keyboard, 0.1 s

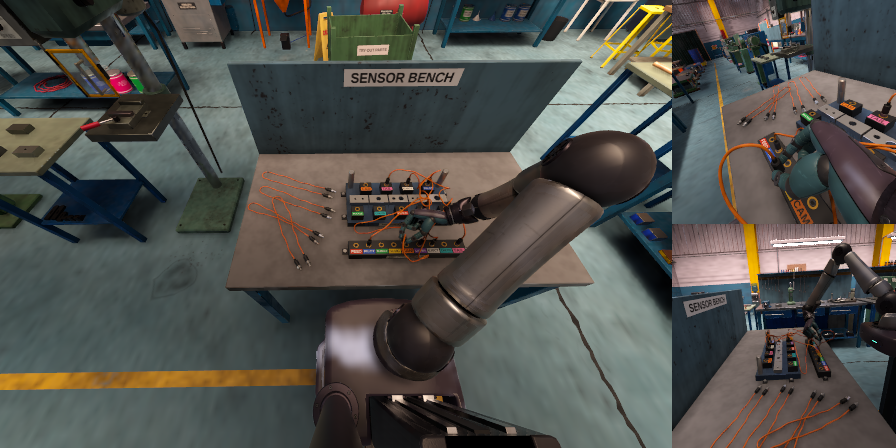R 224 633 354, -54 67 -51, -70 -2 71, 3, tips 15 34 124, 16 59 126, 7 45 63, -10 43 56, -22 42 51. Base. Head 0 57. Camera 763, 0 84 54, 100 0 0

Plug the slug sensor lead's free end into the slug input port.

> a2 f10 w6 x3 thumb 0 2 0 index 1 -2 -1
